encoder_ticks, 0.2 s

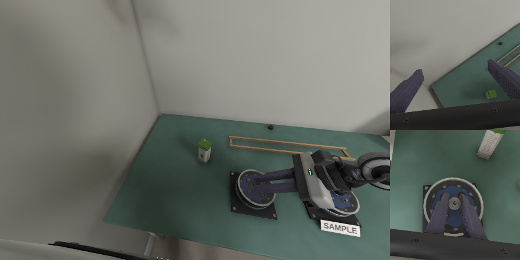R joints 69 78 -85 127 -79 47 -40, 367 -166 87, 13 62 -77, 98 -20 0, 24. L joints 151 -16 127 45 -110 -94 137, 587 184 602, 57 -31 -76, -48 -88 0, 128. Torso joints 395. Base. Camera 151 13 517, 71 11 -70, 16 -99 0
2839,2936,1078,3496,1152,2584,1597,24,3764,1870,3490,2557,797,984,3608,128,395,0,0,2048

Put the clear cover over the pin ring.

2836,2937,1075,3501,1138,2580,1610,14,3764,1870,3490,2558,797,983,3608,128,395,0,0,2048
